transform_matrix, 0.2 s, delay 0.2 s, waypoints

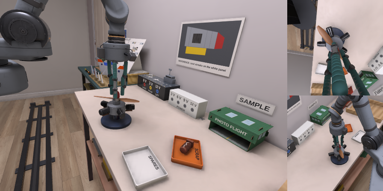R 410 -228 936, -1 0 -100, 78 62 -1, 36. Base. Camera 20 -674 1155, 74 57 -36, 63 -77 6
matrix: -0.623 0.782 -0.007 0.410 0.782 0.623 -0.001 -0.228 0.003 -0.006 -1.000 0.936; gripper: 0.036
base: 0.000 0.000 0.000

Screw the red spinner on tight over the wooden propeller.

matrix: -0.223 0.975 -0.006 0.410 0.975 0.223 0.002 -0.228 0.003 -0.006 -1.000 0.936; gripper: 0.001
